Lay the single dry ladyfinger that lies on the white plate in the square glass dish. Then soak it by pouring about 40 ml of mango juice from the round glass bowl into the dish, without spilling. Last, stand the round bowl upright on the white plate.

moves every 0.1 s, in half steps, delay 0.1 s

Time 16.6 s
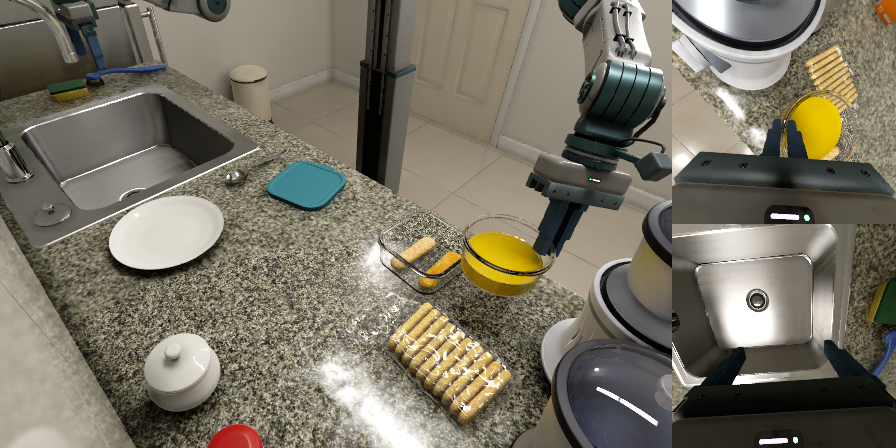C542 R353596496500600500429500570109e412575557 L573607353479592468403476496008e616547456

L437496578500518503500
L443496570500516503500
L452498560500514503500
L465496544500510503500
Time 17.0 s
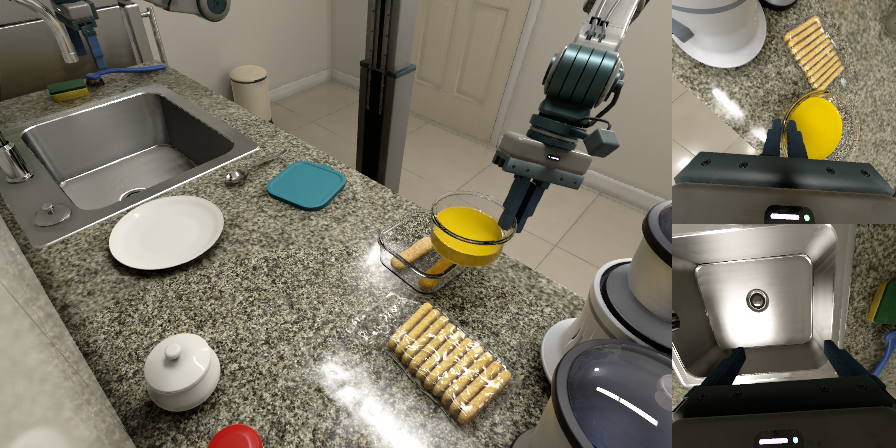C542 R353596496500600500429500570109e411575557 L563607365476592470403476505008e622539458

L478496531
L487494518499504501500
L494492511
hold
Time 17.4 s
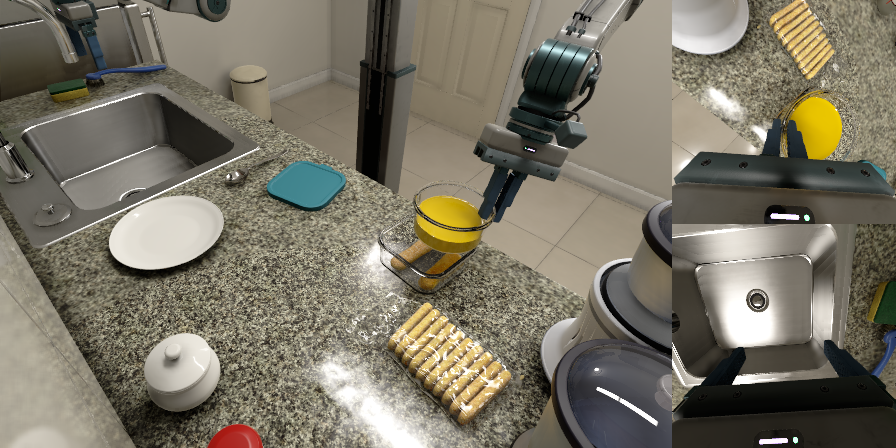C542 R353596496500600500429500570109e412575557 L558607370474592472403476510008e623536459

L500492506500500503500
hold
L501492504
hold
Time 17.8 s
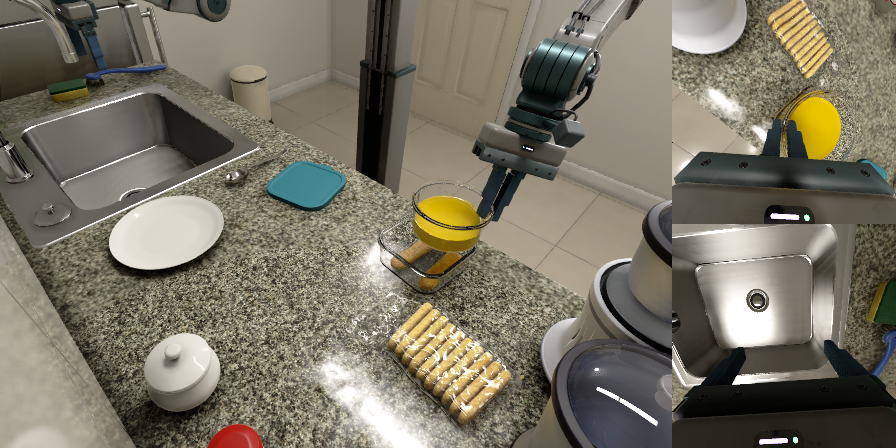C542 R353596496500600500429500570109e412575557 L557607370474592471404476510008e623536459

hold
L500492506499500499500
L500488506500500494500
L500486506500500486500
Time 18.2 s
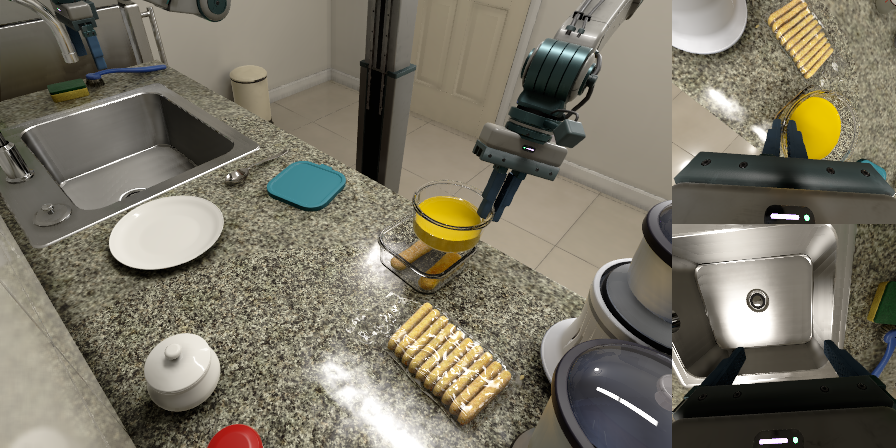C542 R353596496500600500429500570109e412575557 L558607370474592471403476510008e623536459

L500482506498500479500
L499478504497500472500
L497476506495498468500
L497474506497498466500
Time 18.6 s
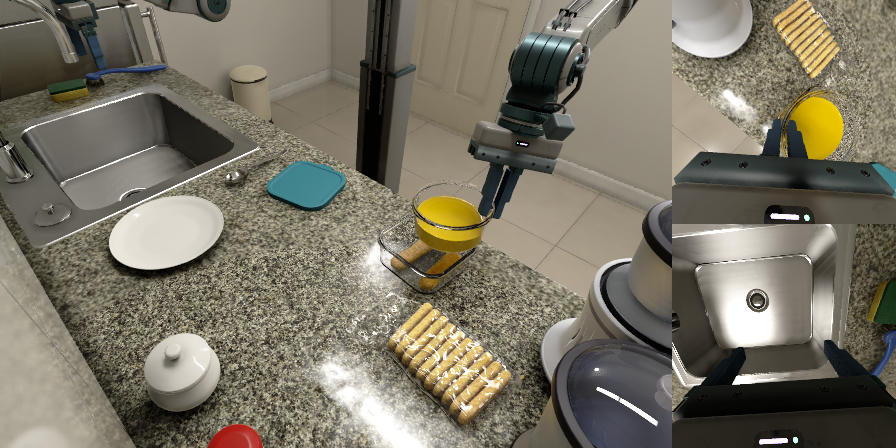C542 R353596496500600500429500570109e412575557 L558606371485595471401488511008e621542459

L499474504497498463500
L496476504498498465500
L494478503497498466500
L493482504497500469500
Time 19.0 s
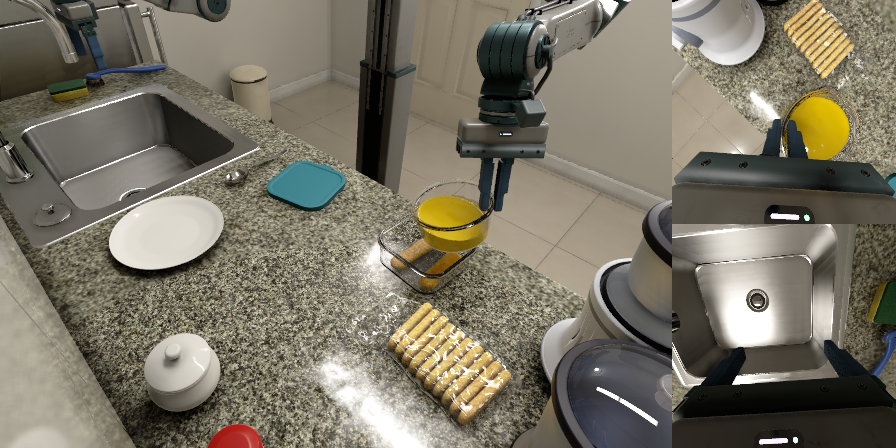C542 R353596496500600500429500570109e412575557 L558603371506595469401509510008e613554458

L492486506497500472500
L492488506497500477500
L493488507500500483500
L494488506498500487500
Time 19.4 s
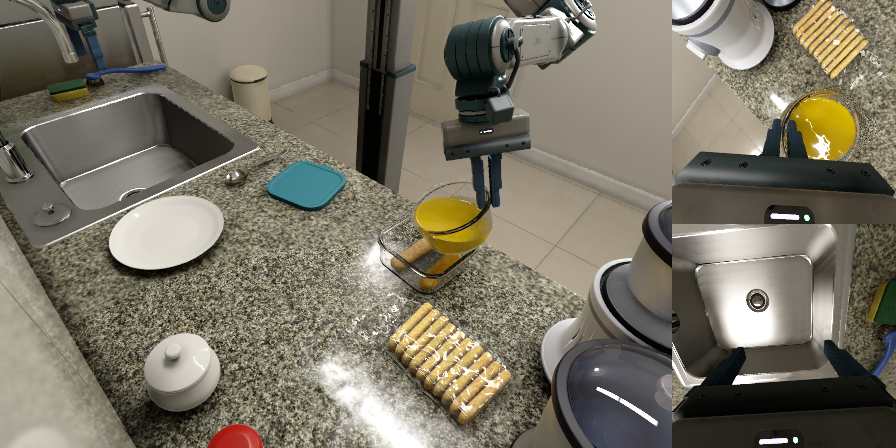C542 R353596496500600500429500570109e412575557 L557601370522592468404526509008e603564457

L494488506499500490500
L496488504499500493500
L496488504499500493500
L496486504499500493500
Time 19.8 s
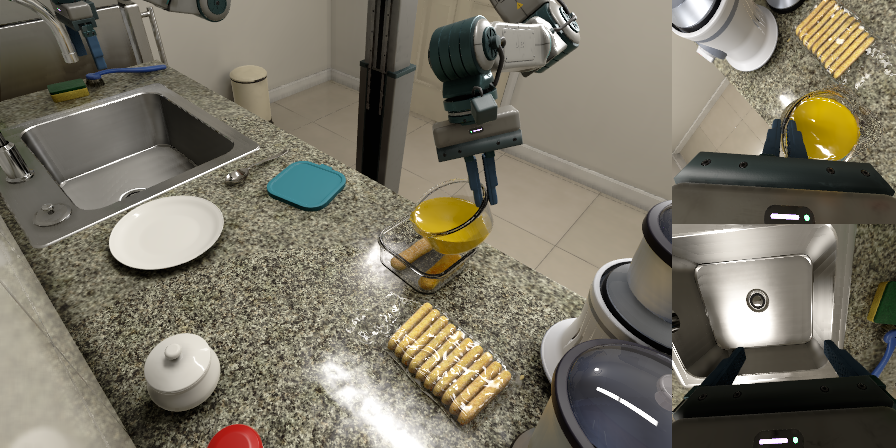C542 R353596496500600500429500570109e412575557 L556601371529590467406533509008e598568457

L497488506500500492500
L496488507499500493500
L497490506500500494500
hold
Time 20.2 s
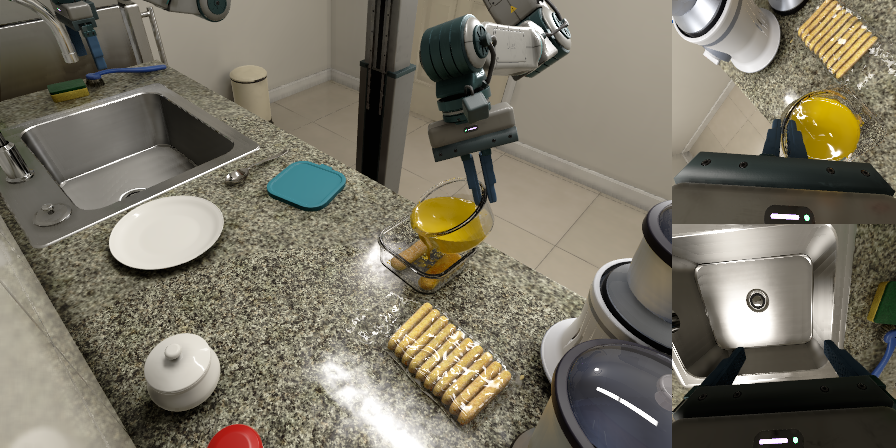C542 R353596496500600500429500570109e412575557 L555600371533588467408538509008e595570457

hold
L499492504
hold
hold
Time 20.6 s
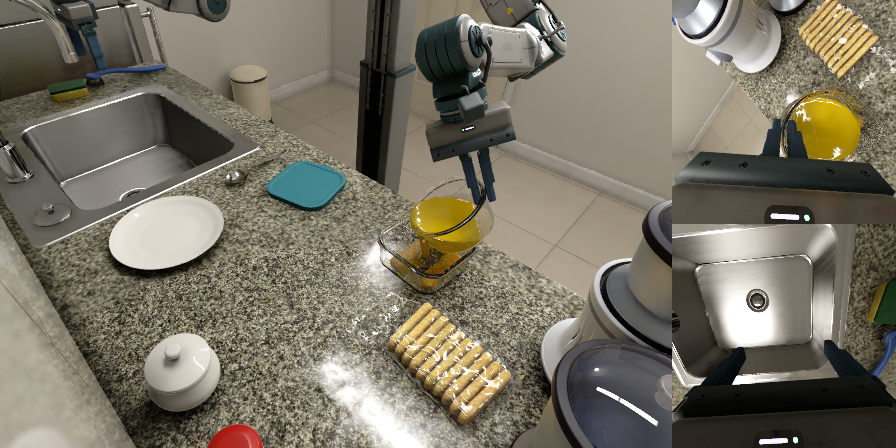C542 R353596496500600500429500570109e412575557 L555599371535588467409539509008e594571457

hold
hold
hold
hold
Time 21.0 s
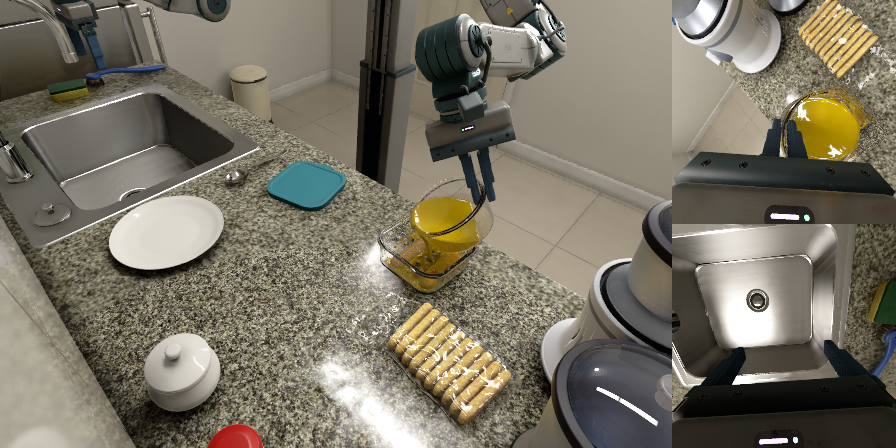C542 R353596496500600500429500570109e412575557 L555599371535588467409539509008e594571456

hold
L500494506499500499500
hold
hold
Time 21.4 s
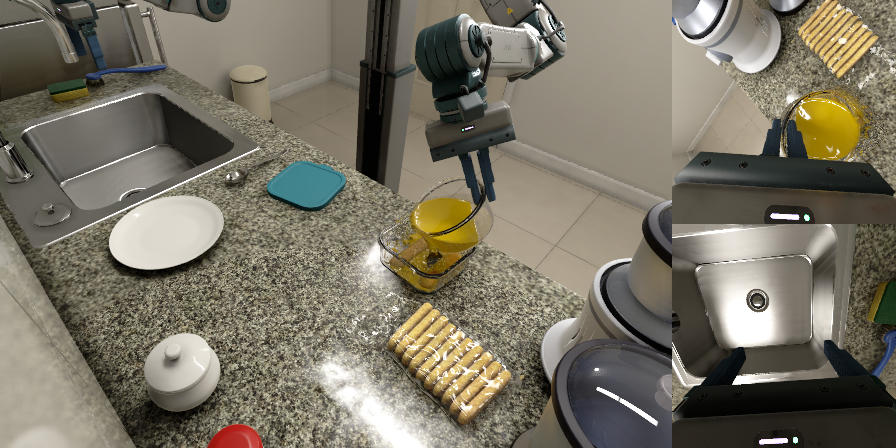C542 R353596496500600500429500570109e412575557 L555599371535588467409540509008e594571457

hold
L501494504500500506500
L501496504501500510500
L506498503500500517500
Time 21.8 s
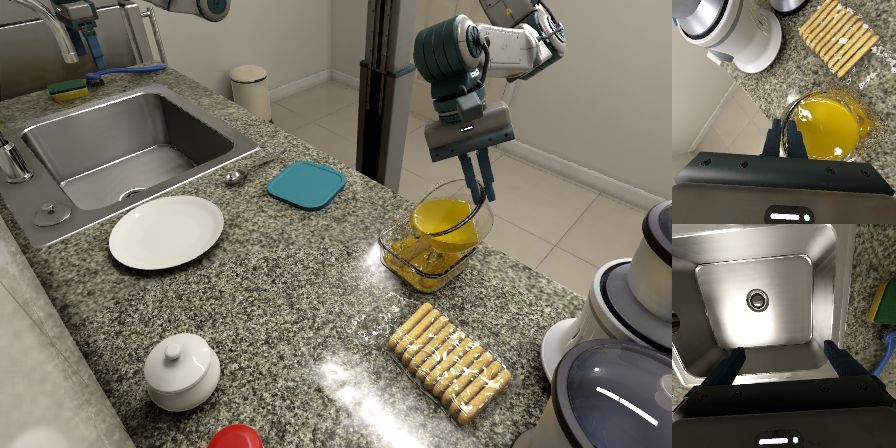C542 R353596496500600500429500570109e412575557 L555599371535588467409540509008e594571457

L509500503502500524500
L510502504502500530500
L510504504502500533500
L509506506502500533500
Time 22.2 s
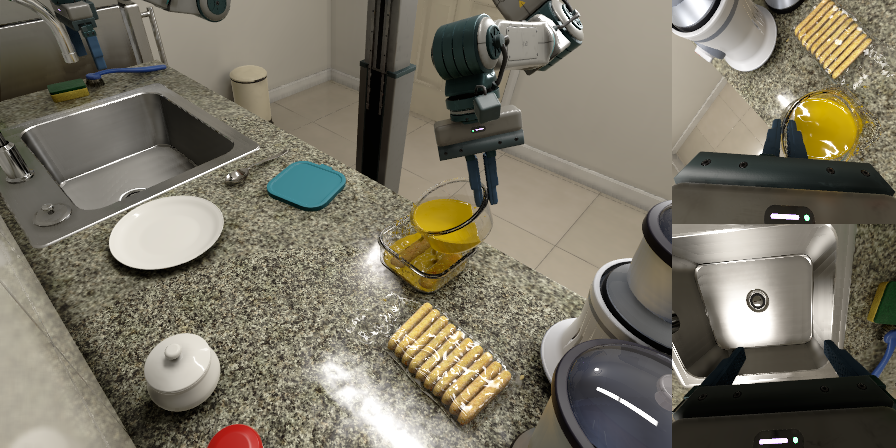C542 R353596496500600500429500570109e412575557 L556601370525591468405529509008e601565457

L507508504503500534500
L504510504502500535500
L504510504503500537500
L503512506503500537500
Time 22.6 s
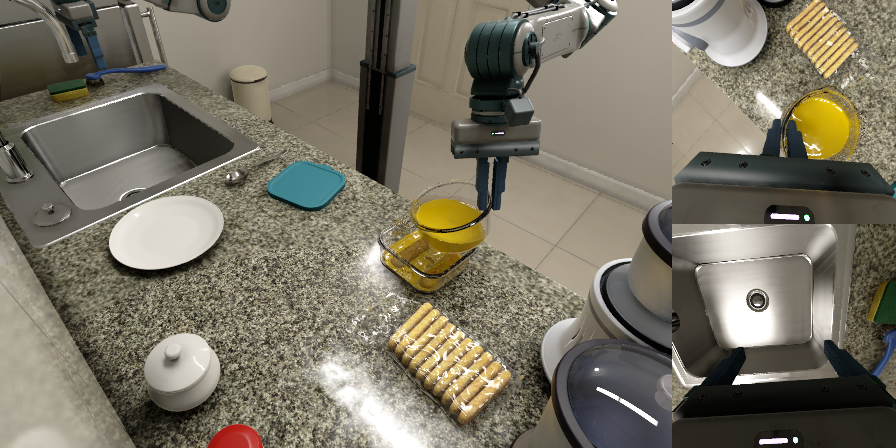C542 R353596496500600500429500570109e412575557 L557603370507595469401510509008e612555458

L503512506503500537500
L501514504502500535500
L501512504502500533500
L501506504502498527500
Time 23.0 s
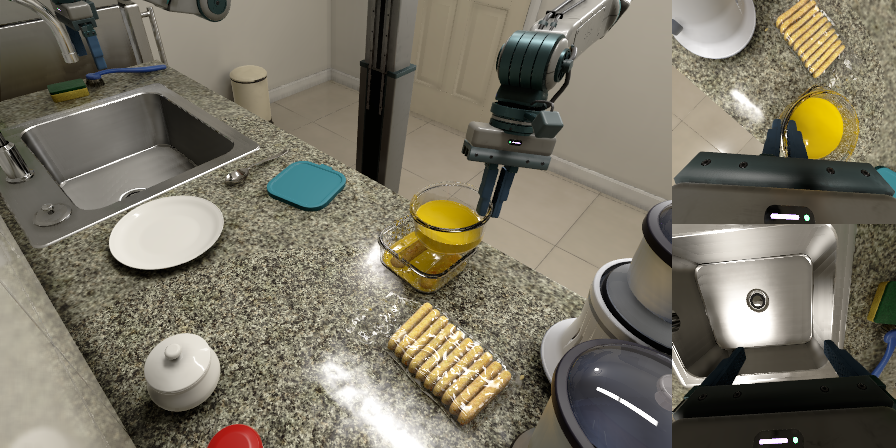C542 R353596496500600500429500570109e412575557 L557606371487595471401490510008e620545459

L501500504500498520500
hold
L500494503
hold
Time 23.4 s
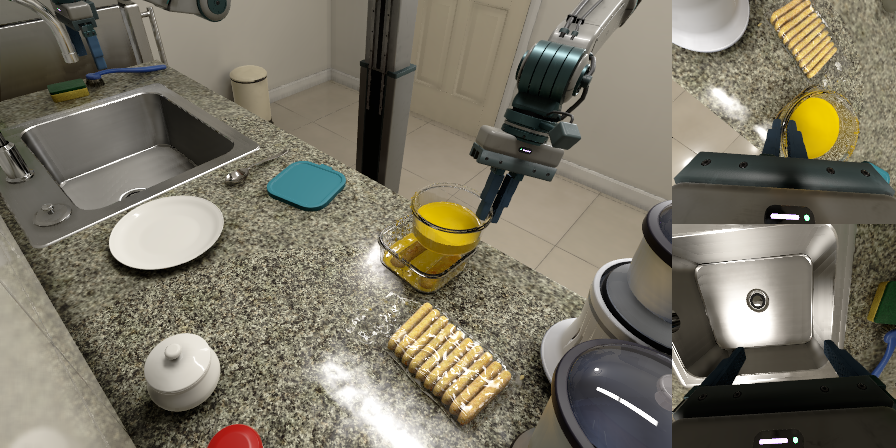C542 R353596496500600500429500570109e412575557 L558608370476593472403477509008e623539459

hold
hold
L500494506500500503500
hold
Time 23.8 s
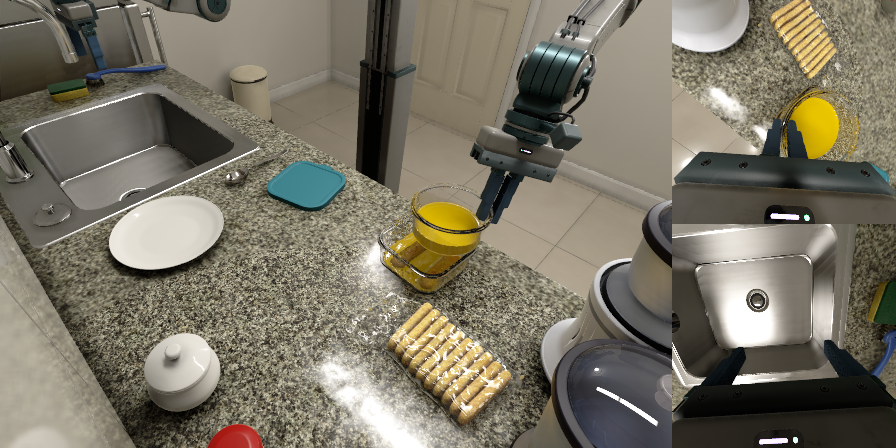C542 R353596496500600500429500570109e412575557 L557608370476593472403477509008e623539459

hold
hold
hold
hold
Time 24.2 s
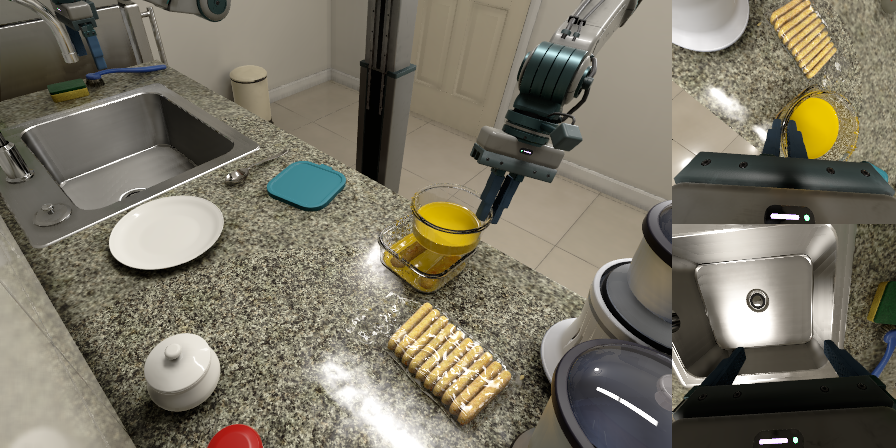C542 R353596496500600500429500570109e412575557 L557609370475593472403477509008e623539459

L500492506
hold
hold
L500492506
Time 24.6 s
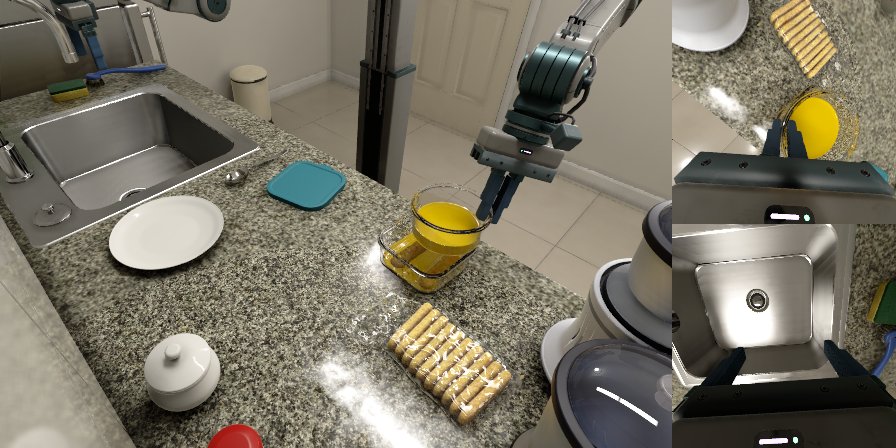C542 R353596496500600500429500570109e412575557 L557609370475593472403477509008e623539459

hold
L500492506
hold
hold
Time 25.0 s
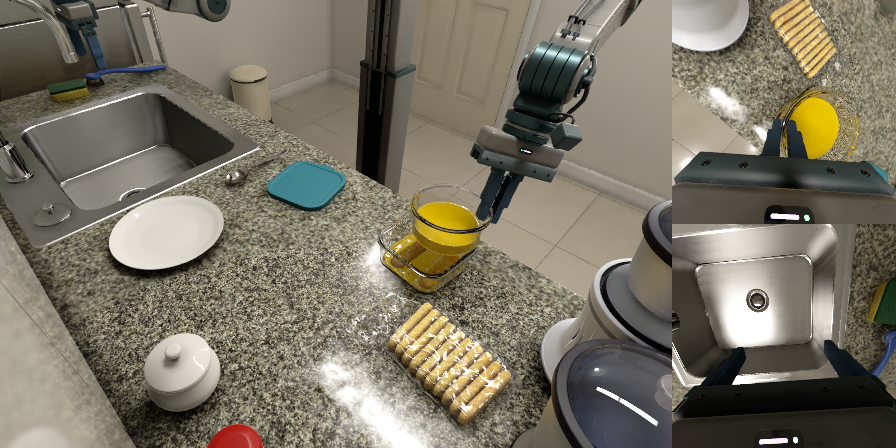C542 R353596496500600500429500570109e412575557 L557608371475593472403477509008e623539459

hold
hold
hold
hold
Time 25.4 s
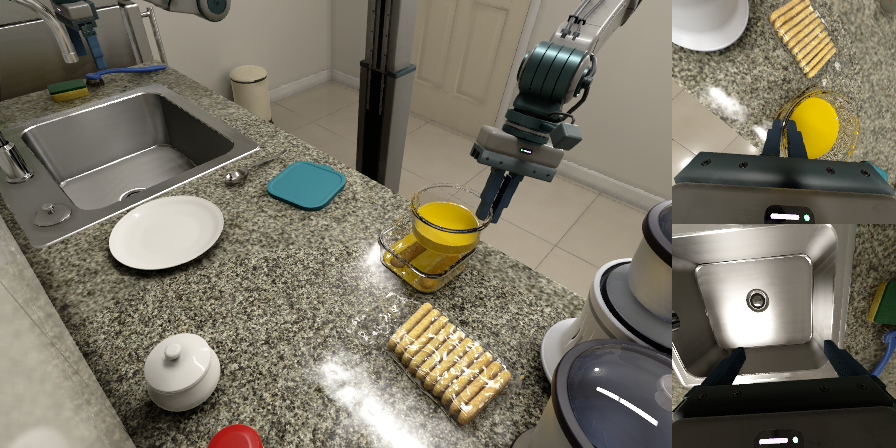C542 R353596496500600500429500570109e412575557 L557608371475593472403477509008e623539459

hold
hold
hold
hold
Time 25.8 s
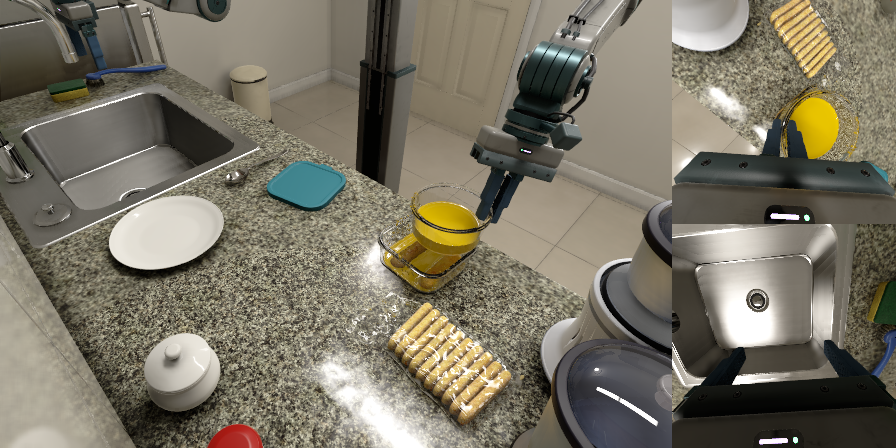C542 R353596496500600500429500570109e412575557 L557608371475593472403477509008e623539459

hold
hold
hold
hold
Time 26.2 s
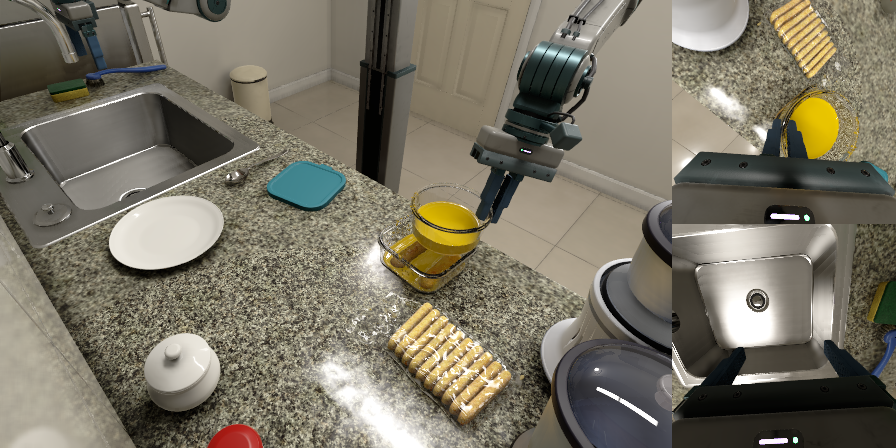C542 R353596496500600500429500570109e412575557 L557608371475593472403477509008e623539459

hold
hold
hold
hold
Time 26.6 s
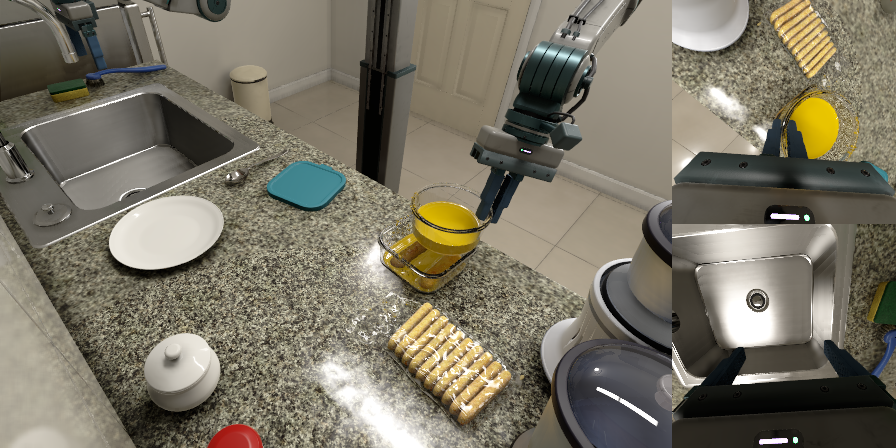C542 R353596496500600500429500570109e412575557 L557608371475593472403477509008e623539459

hold
hold
hold
hold
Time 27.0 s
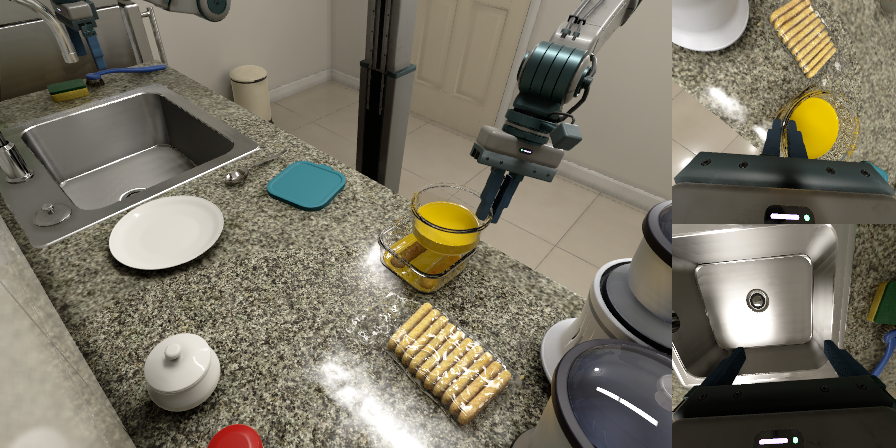C542 R353596496500600500429500570109e412575557 L557608371475593472403477509008e623539459

hold
hold
hold
hold
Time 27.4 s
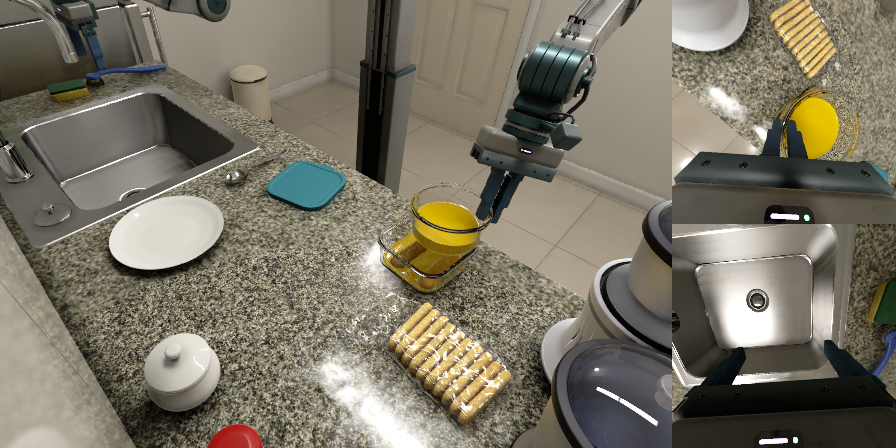C542 R353596496500600500429500570109e412575557 L557608371475593472403477509008e623539459

hold
hold
hold
hold
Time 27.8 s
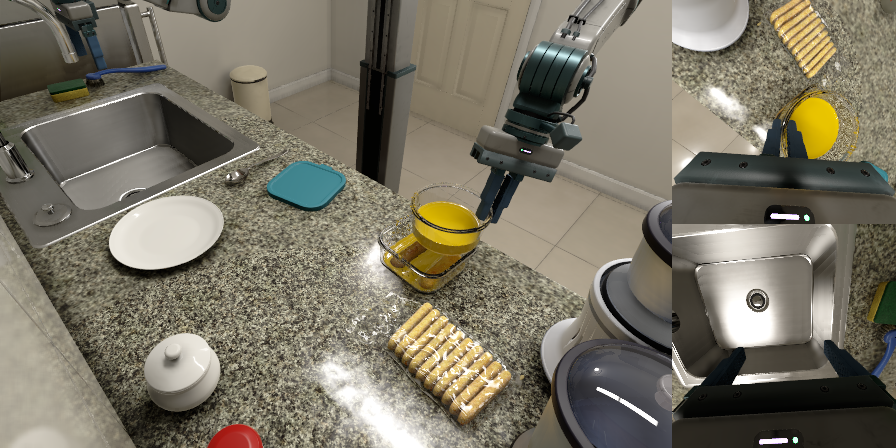C542 R353596496500600500429500570109e412575557 L557608371475593472403477509008e623539459

hold
hold
hold
hold
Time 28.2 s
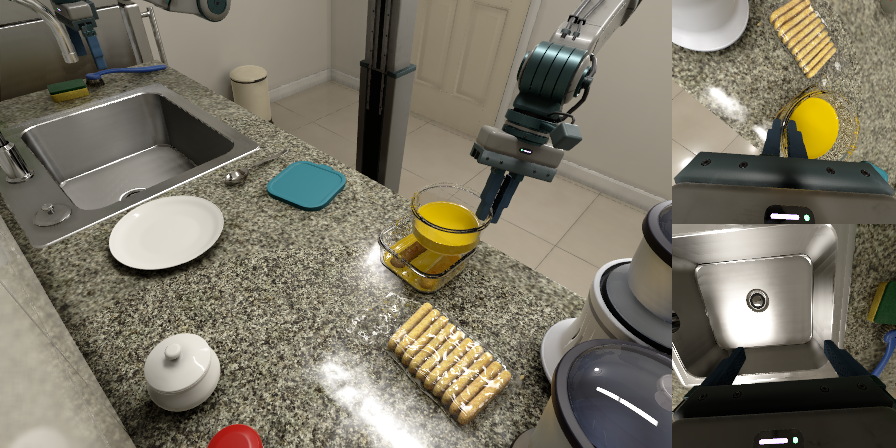C542 R353596496500600500429500570109e412575557 L557608371475593472403477509008e623539459

hold
hold
hold
hold
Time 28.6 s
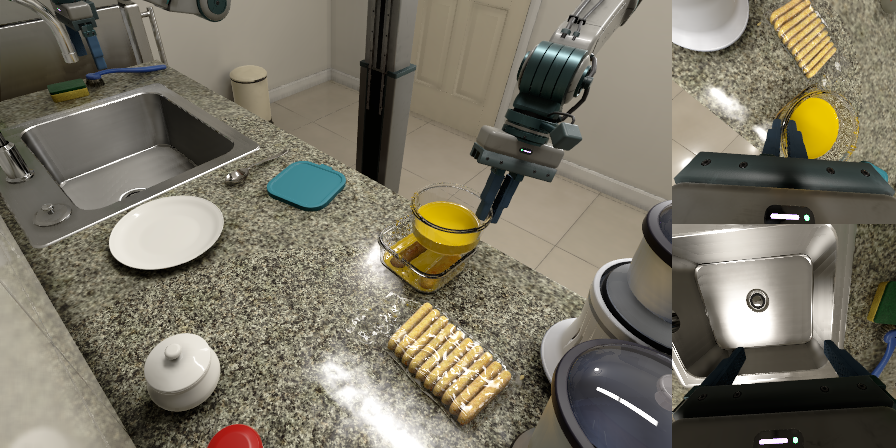C542 R353596496500600500429500570109e412575557 L557608371475593472403477509008e623539459

hold
hold
hold
hold
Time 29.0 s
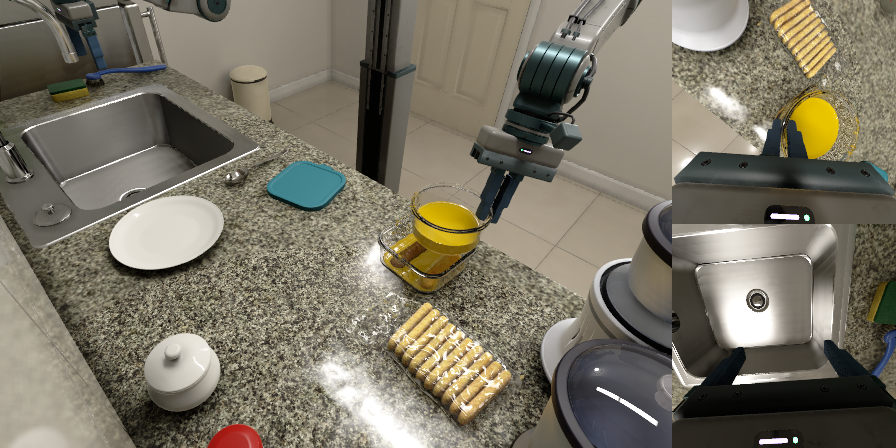C542 R353596496500600500429500570109e412575557 L557608371475593472403477509008e623539459

hold
hold
hold
L493492507
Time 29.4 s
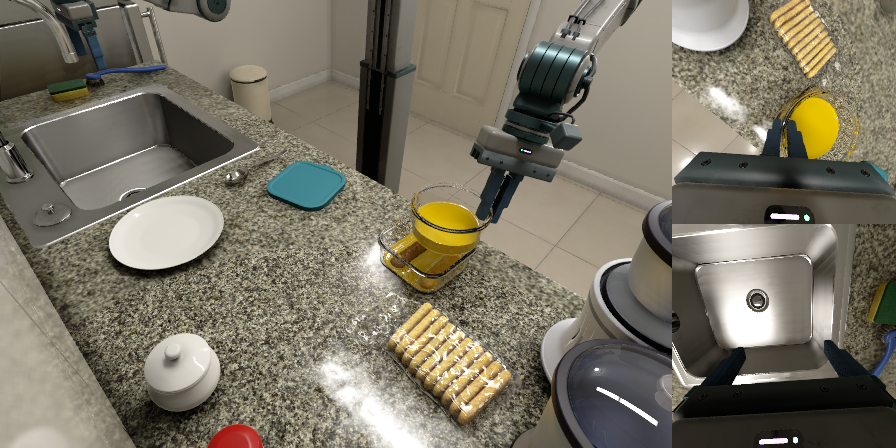C542 R353596496500600500429500570109e412575557 L557608371475593472403477509008e623539459

L483492509
L465494510
L445494510
L421494512
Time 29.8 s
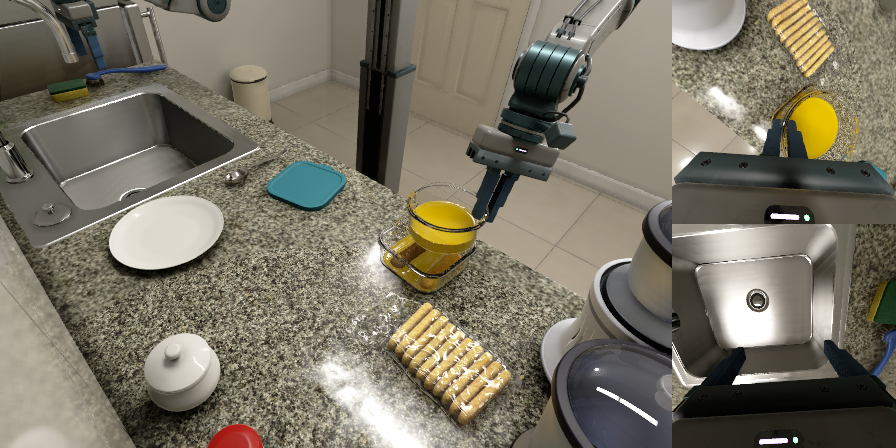C542 R353596496500600500429500570109e412575557 L555608371475593472403477508008e622541459

L401494515
L381494518
L370494521499502504500
L362494521
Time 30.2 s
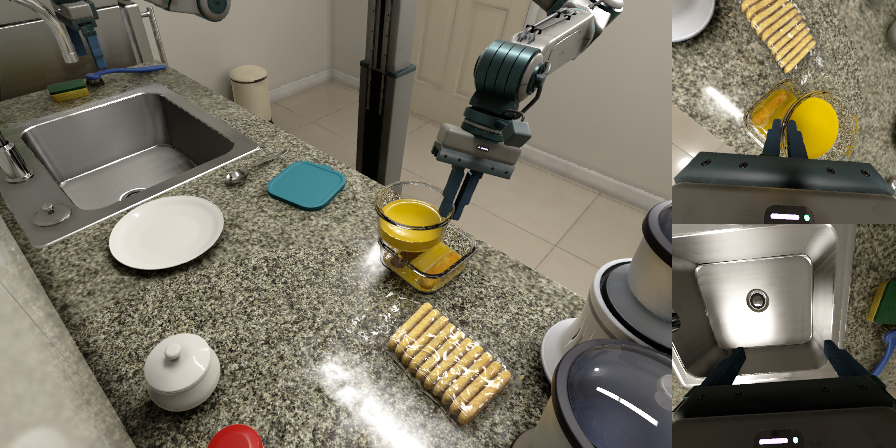C542 R353596496500600500429500570109e412575557 L541609373476593472403477508008e611558459

L362494521
L362496521500500503500
R501498504 L362496521
L362496521
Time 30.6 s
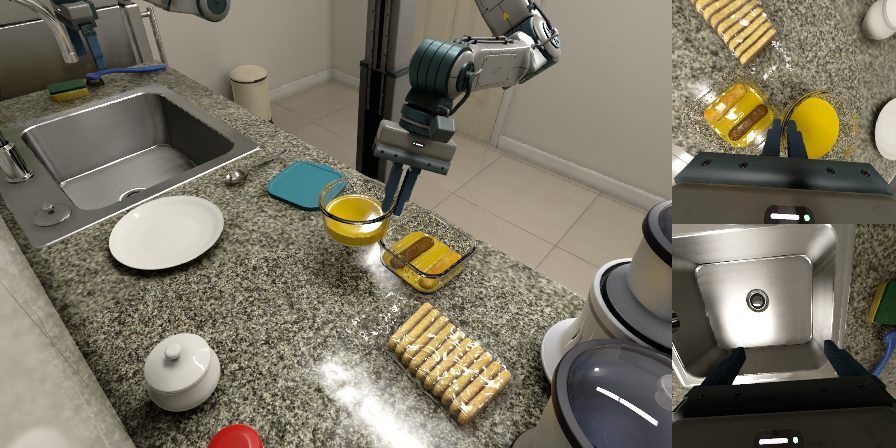C542 R353596496500600500429500570109e412575557 L518609376475592472403476509008e590576459

L362494521
L362494521
L362494521
L362494521
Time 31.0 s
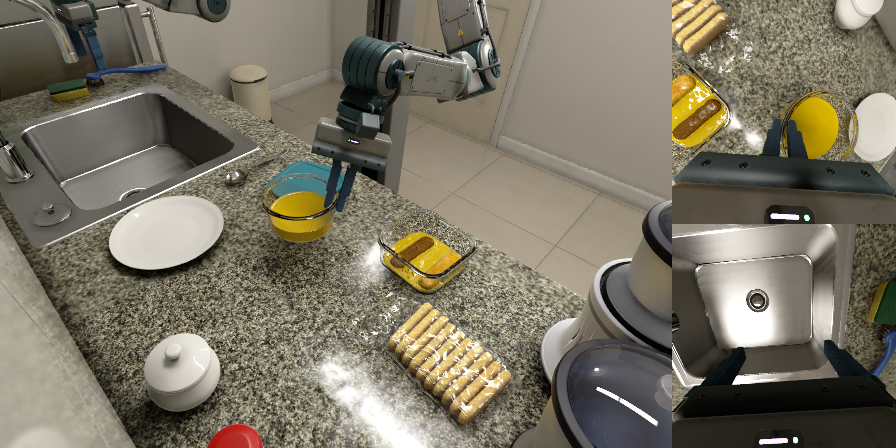C542 R353596496500600500429500570109e412575557 L495610378475593472403476509008e565586460

L363494522
L363496522
L366498522
L370502521
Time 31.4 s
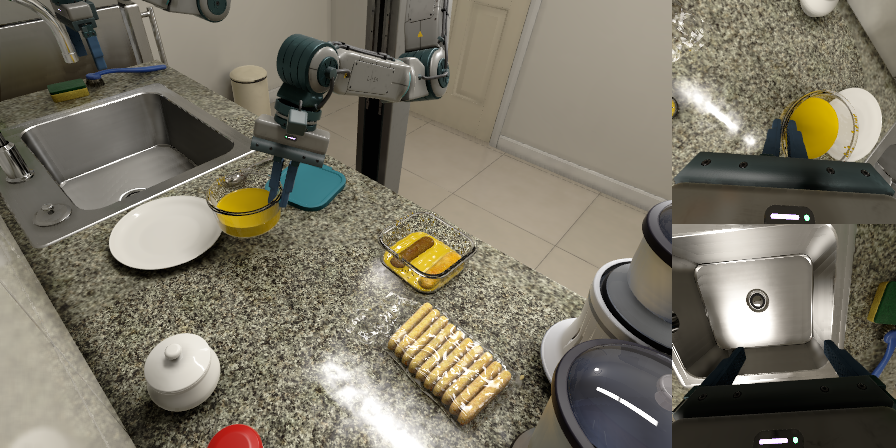C542 R353596496500600500429500570109e412575557 L473610381475593472403476509008e541588463

L376508521
L386516519
L394520519500500506500
L411522516
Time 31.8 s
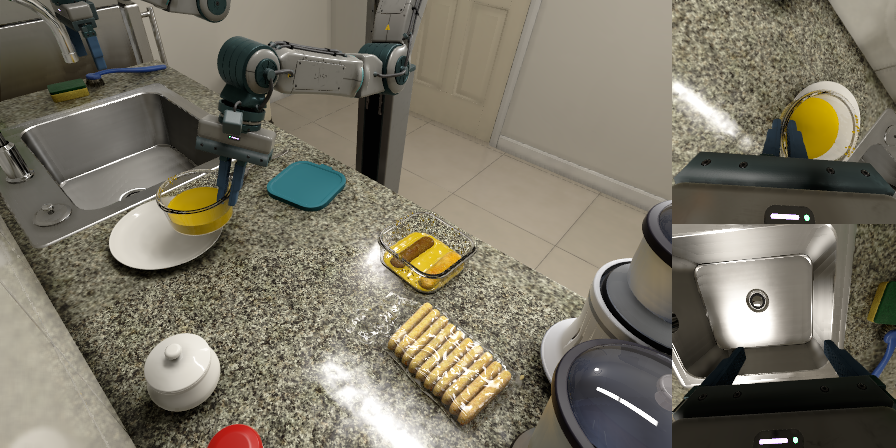C542 R353596496500600500429500570109e412575557 L452612384475593472403476509008e522586467

L427520515
L449516509
L466508506
hold
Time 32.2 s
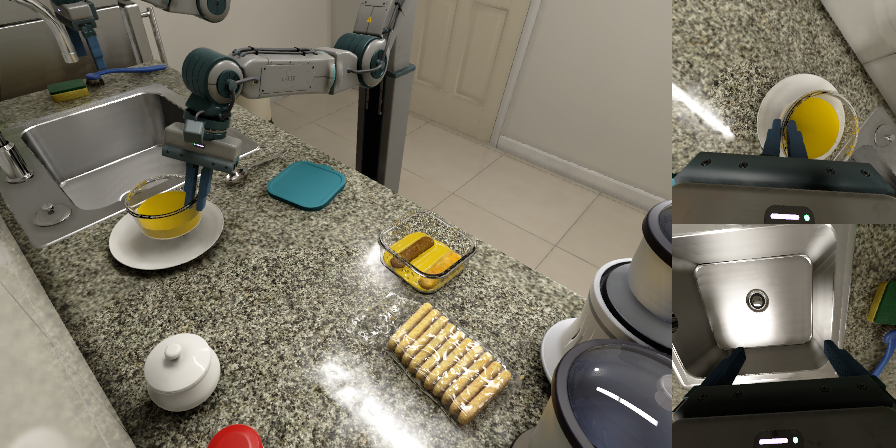C542 R352596497500600500429500570109e412575557 L438617386474592472404475508008e511583469

hold
L501494504
hold
L501494504
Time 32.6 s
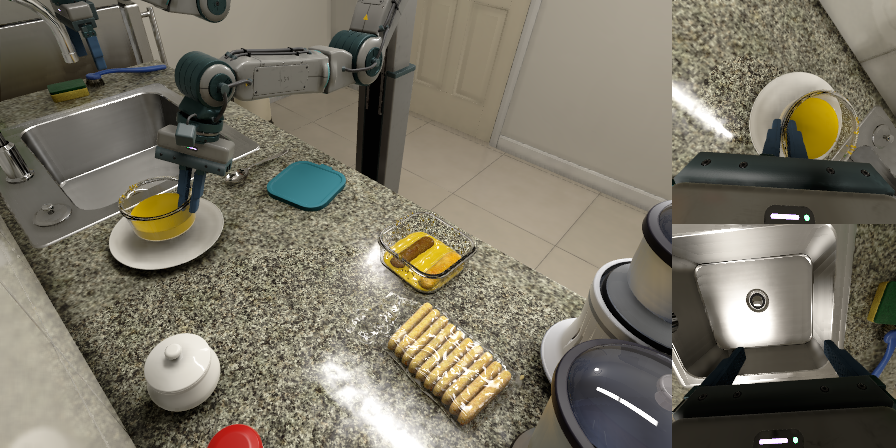C542 R353596496500600500429500570109e412575557 L436618386473592472404475509008e510582469

L500494503500500500500
hold
hold
hold
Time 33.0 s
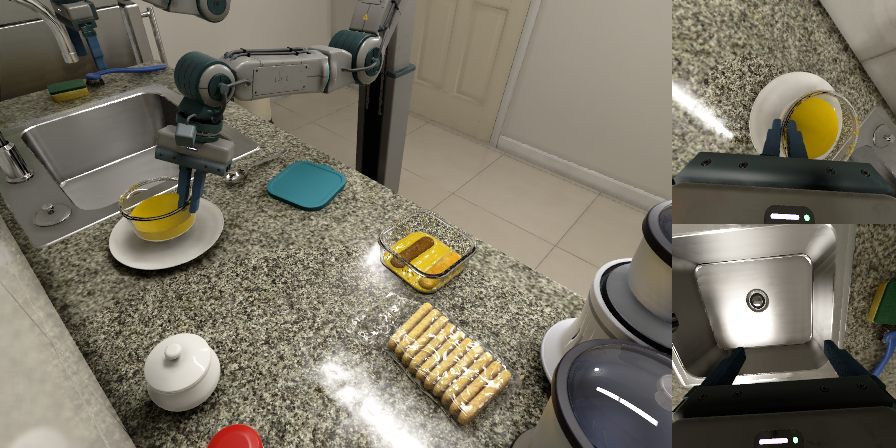C542 R353596497500600500429500570109e412575557 L436618386474592472403475509008e509582469

hold
hold
hold
hold
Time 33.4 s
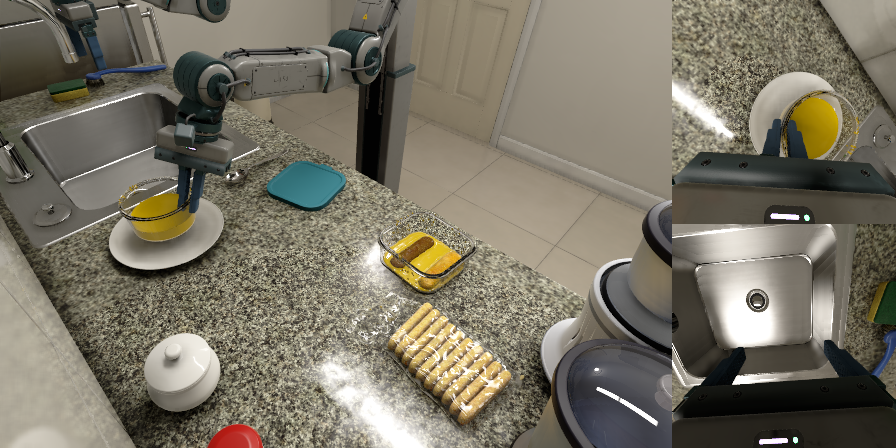C542 R353596496500600500429500570109e412575557 L436618386474592472403476509008e509582469

L503502503
L501510501
L501522501
L501526501
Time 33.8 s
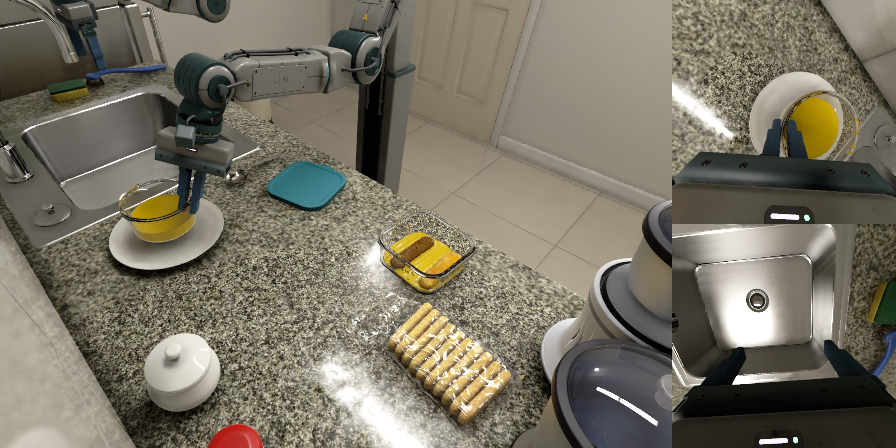C542 R353596497500600500429500570109e412575557 L436619386474592472403476509008e509582469

L501524501
L501518501500500500526
hold
L501500504
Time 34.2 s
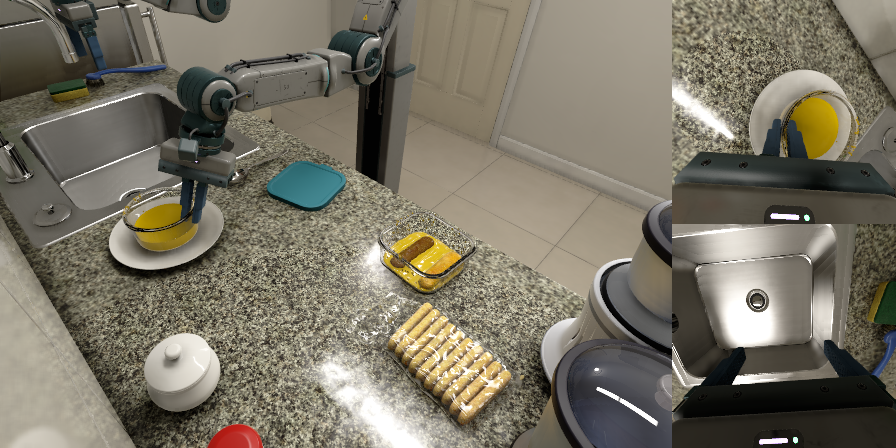C542 R353596496500600500429500570109e412575557 L436624385474592472403476508008e509582470

hold
hold
hold
L501498501
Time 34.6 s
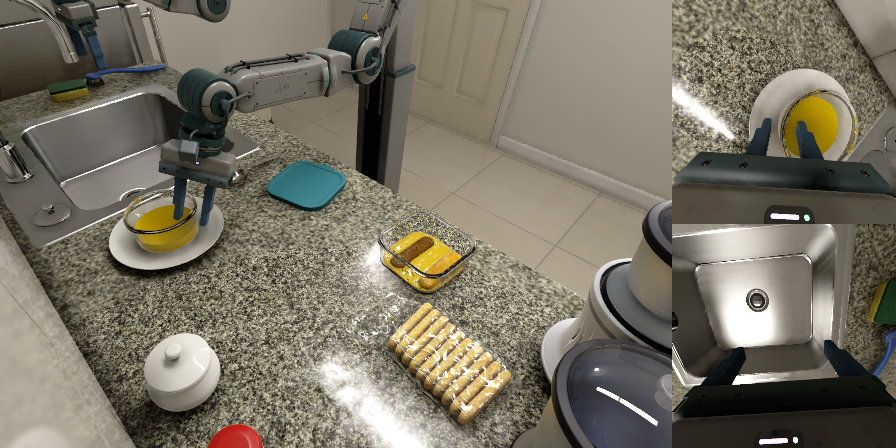C542 R353596497500600500429500570109e412575557 L436624386474592472403476508034e509582470

hold
hold
hold
hold
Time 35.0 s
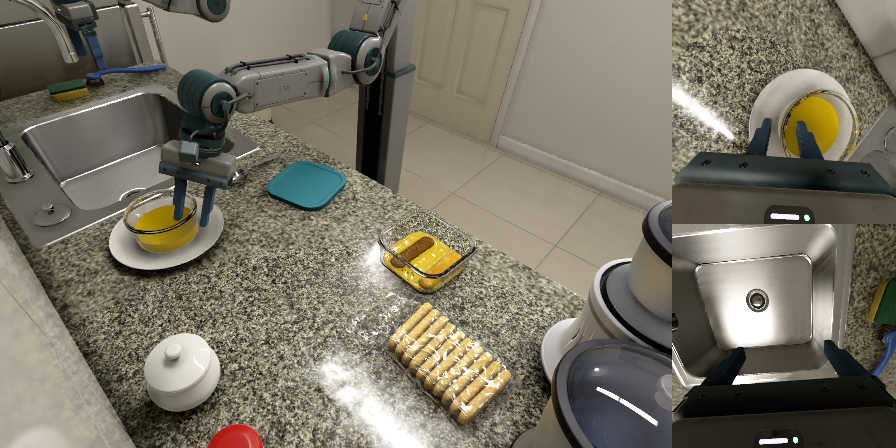C542 R353596497500600500429500570109e412575557 L435625386474592472403476508034e509582470

hold
L503498500
hold
hold
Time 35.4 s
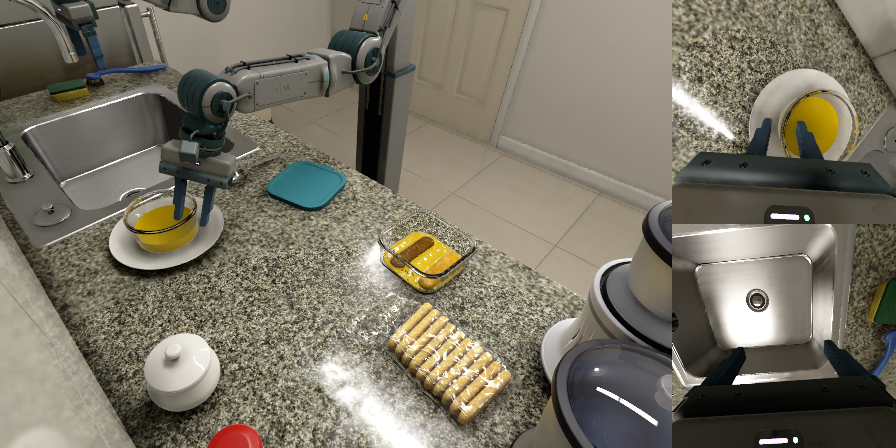C542 R353596497500600500429500570109e412575557 L436625386474592472403476508034e509582470

hold
hold
hold
L504488504
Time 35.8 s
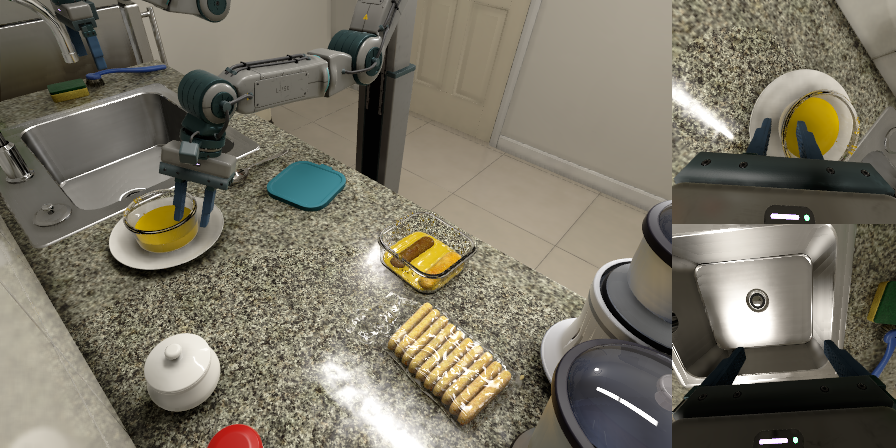C542 R353596497500600500429500570109e412575557 L436625385474592472403476508034e509582469

L507478507
L511460511
L516442518
L527426529
